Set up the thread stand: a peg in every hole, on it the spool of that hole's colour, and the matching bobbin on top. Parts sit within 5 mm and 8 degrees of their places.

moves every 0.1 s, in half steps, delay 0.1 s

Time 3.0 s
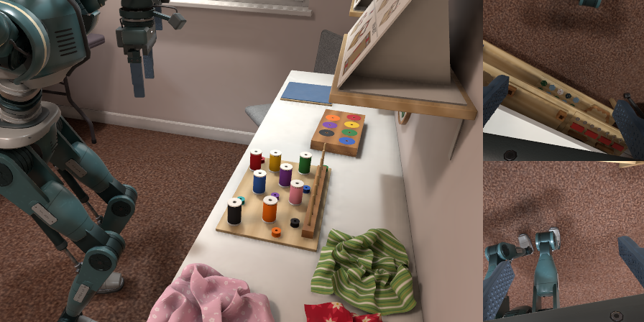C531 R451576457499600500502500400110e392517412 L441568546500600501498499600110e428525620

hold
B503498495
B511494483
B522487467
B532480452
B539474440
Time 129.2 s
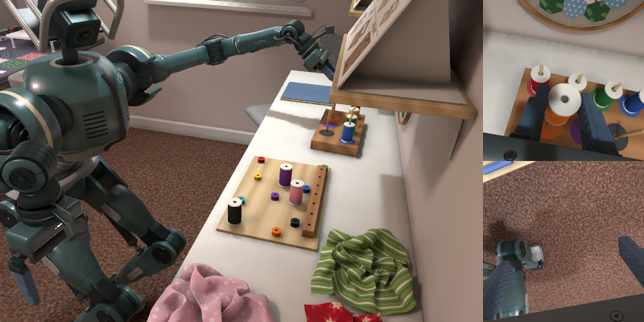C531 R428631372500600501462501407110e356595370 L584603553572564473465499406031e481594600

L501506498
L500512500
L500524500
L500538500
L500554500
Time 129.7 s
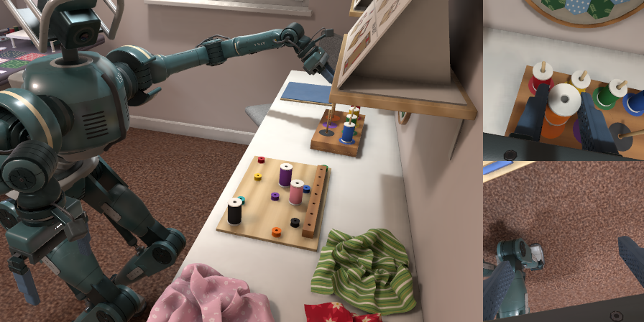C531 R428631372500600501462501407110e356595370 L584606553572564473465500406031e481595601

L498560499
L498562499
L498554499
L500536500
L500518500
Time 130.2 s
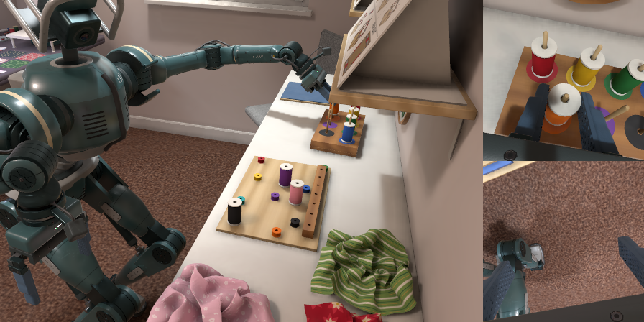C531 R428631372500600501462501407110e356595370 L584621553572564473465500406031e479599603

L500506500
L500502500
hold
hold
L500500500500500500512
hold
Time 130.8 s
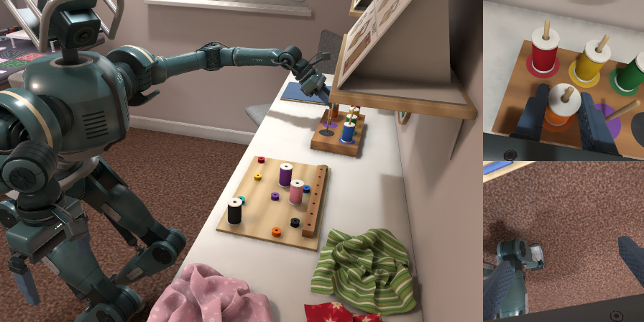C531 R428631372500600501462501407110e356595370 L584624553572564473465499406031e479600604

hold
hold
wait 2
L490488503
L479474506
L463456504
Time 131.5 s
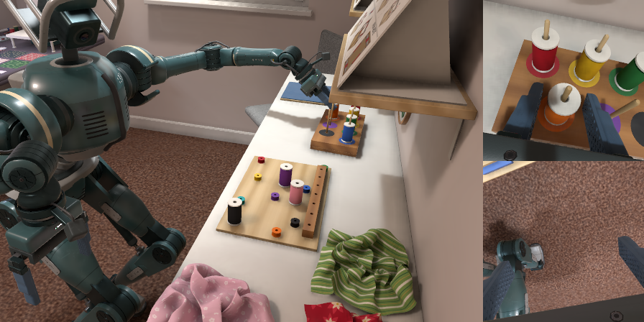C531 R428631372499600501462501407110e356595370 L583623553572564473465499406043e478600604

L449446495
L438450473
L432462445500502500500e489486509
L436480421e500490500
L441494412500502500500e512494489
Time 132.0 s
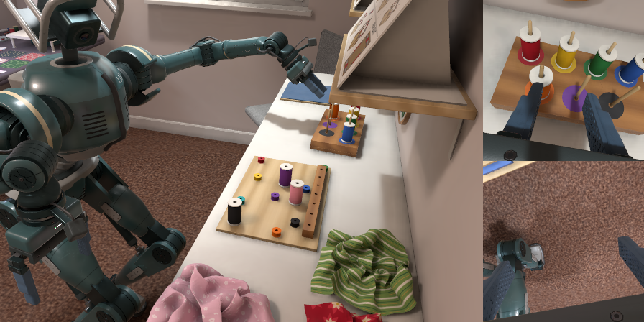C531 R428631372500600501462501407110e356595370 L570611548572564473465500406043e473597609

L449506407499504502500e522494480
L452510404
L452512404
L450514403500502500500
L452512406500504500500
